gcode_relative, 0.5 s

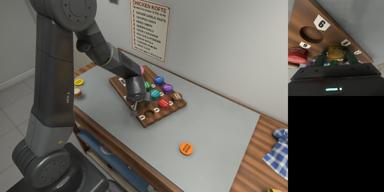R 529 13 59, 43 26 -87, -52 85 0, 63. Base. Camera 81 -370 701, 55 44 -71, 63 -78 0

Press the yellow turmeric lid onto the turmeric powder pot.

G91 G1 X-2.2 Y10.3 Z47.5 A-0.3 B0.3 C0.0 S62.8
